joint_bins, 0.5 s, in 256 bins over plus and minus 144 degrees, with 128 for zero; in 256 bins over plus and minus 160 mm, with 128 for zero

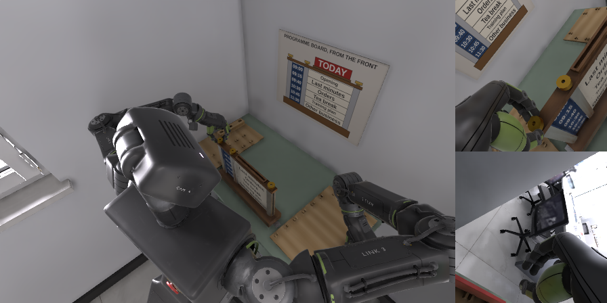R joints 102 45 -129 105 -82 104 -23, 334 -330 140, -38 5 -92, -32 -95 8, 13, tips 15 33 124, 24 61 125, 6 60 125, -10 40 66, -21 39 60. L joints 64 78 -60 124 83 -61 8, 415 263 249, 0 1 -100, -80 60 1, 18, tips 16 -31 124, 24 -64 125, 6 -64 125, -10 -42 60, -22 -40 54. Torso joints 428. Base. Camera -59 -276 939, 47 50 -73, 63 -77 -12

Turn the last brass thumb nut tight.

128 128 128 128 128 128 128 34 128 128 128 128 128 128 128 128 128 128 128 128 128 128 128 132 117 128 109 153 109 74 9 127 131 129 128 127 128 128 126 129 128 128 126 128 127 126 127 128 128 128
